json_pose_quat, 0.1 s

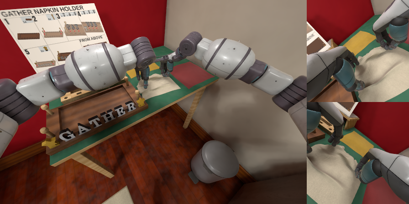R 841 -243 34, 0 0 -100, 91 42 0, 0, tips 23 59 149, 29 72 153, 6 54 151. L 788 -81 49, 0 0 -100, -99 -13 0, 65, tips 21 -15 153, 30 -101 155, 6 -101 154. Base. Camera 257 -18 458, 65 -15 -75, -23 -97 0
{"right": {"position": [0.841, -0.243, 0.034], "rotation": [0.003, -0.538, -0.843, 0.000], "gripper": 0.000, "thumb": [0.023, 0.059, 0.149], "index": [0.029, 0.072, 0.153], "middle": [0.006, 0.054, 0.151]}, "left": {"position": [0.788, -0.081, 0.049], "rotation": [0.000, -0.751, 0.661, -0.001], "gripper": 0.065, "thumb": [0.021, -0.015, 0.153], "index": [0.030, -0.101, 0.155], "middle": [0.006, -0.101, 0.154]}, "base": [0.000, 0.000, 0.000]}

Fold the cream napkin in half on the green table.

{"right": {"thumb": [0.025, 0.073, 0.142], "index": [0.029, 0.059, 0.148], "middle": [0.007, 0.051, 0.149]}, "left": {"position": [0.788, -0.082, 0.052], "gripper": 0.085, "thumb": [0.021, -0.004, 0.153], "index": [0.030, -0.111, 0.155], "middle": [0.006, -0.112, 0.154]}}
